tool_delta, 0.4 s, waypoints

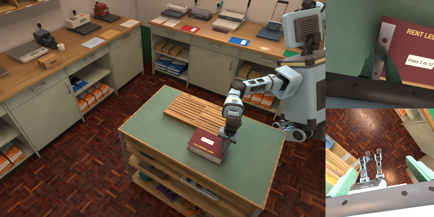R 1069 731 1653, 0 100 0, 90 0 44, 110. L 379 1057 784, 0 100 -1, -84 1 54, 23. Base. Camera 1166, 0 69 72, 100 0 0

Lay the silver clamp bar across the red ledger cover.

R500500500 L501502523500500500477 B500500500
